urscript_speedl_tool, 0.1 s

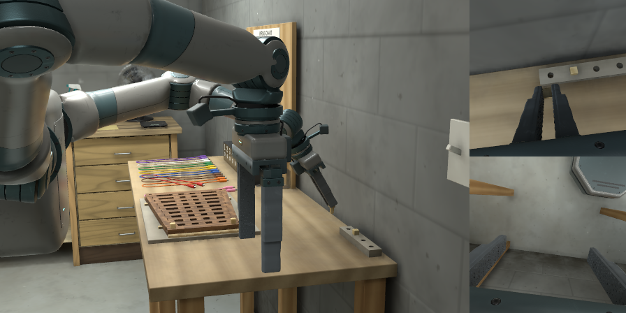R 29 286 794, 0 100 0, -21 0 98, 128. L 265 444 1591, 49 86 11, 21 0 -98, 14. Base. Camera 550, 0 19 98, 100 1 0

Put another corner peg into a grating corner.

speedl(in_tool([0.000, 0.000, 0.000, 0.00, 0.00, 0.00]), a=5) # right
rq_move(0) # right
speedl(in_tool([-0.099, -0.242, -0.055, 0.00, 0.00, 0.00]), a=5) # left
rq_move(255) # left
set_base([0.000, 0.000, 0.00])
